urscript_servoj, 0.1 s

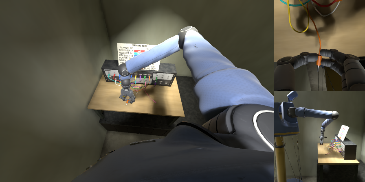R joints 87 31 -114 116 -66 -11 -66, 584 -83 86, -5 2 -100, -52 -85 1, 5, tips 0 -15 157, 15 11 159, -15 14 159. Torso joints 905. Head -19 53. Camera 126 -11 854, 57 -20 -80, -32 -95 1
servoj([1.5175, 0.5383, -1.9978, 2.0241, -1.1505, -0.1838, -1.1463])
rq_move(247)
set_thumb([0.000, -0.015, 0.157])
set_index([0.015, 0.011, 0.159])
set_middle([-0.015, 0.014, 0.159])
set_torso([0.905])
set_head([-0.3301, 0.9246])

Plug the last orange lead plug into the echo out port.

servoj([1.5182, 0.5932, -1.9479, 2.0487, -1.1950, -0.1653, -0.7772])
rq_move(255)
set_thumb([0.000, 0.003, 0.146])
set_index([0.015, -0.005, 0.150])
set_middle([-0.015, -0.003, 0.150])
set_head([-0.3282, 0.9233])
